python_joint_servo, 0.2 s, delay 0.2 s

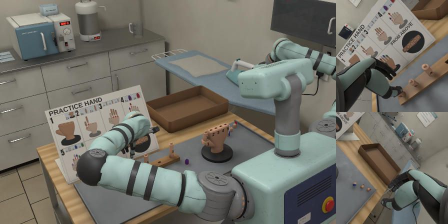R joints 95 98 -62 105 119 -84 52, 517 -364 274, 0 0 -100, 100 9 0, 28, tips 13 19 104, 18 60 105, 3 60 105. L joints 100 79 -86 113 87 -75 92, 558 248 137, 0 0 -100, -100 -9 0, 28, tips 12 -20 104, 18 -60 105, 3 -60 105. Torso joints 203. Base. Camera -397 649 881, 75 -45 -49, -53 -85 -3
right.servo_j([1.653, 1.719, -1.081, 1.830, 2.069, -1.474, 0.911])
right.gripper.move(0.028)
right.move_thumb(0.013, 0.019, 0.104)
right.move_index(0.018, 0.060, 0.105)
right.move_middle(0.003, 0.060, 0.105)
left.servo_j([1.746, 1.374, -1.499, 1.971, 1.526, -1.312, 1.604])
left.gripper.move(0.028)
left.move_thumb(0.012, -0.020, 0.104)
left.move_index(0.018, -0.060, 0.105)
left.move_middle(0.003, -0.060, 0.105)
torso.move(0.203)
base.move(0.000, 0.000, 0.000)

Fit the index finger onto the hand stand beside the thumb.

right.servo_j([1.653, 1.718, -1.081, 1.829, 2.069, -1.475, 0.911])
left.servo_j([1.597, 1.418, -1.504, 1.916, 1.390, -1.136, 1.467])
left.move_thumb(0.013, -0.019, 0.104)
left.move_middle(0.003, -0.060, 0.106)
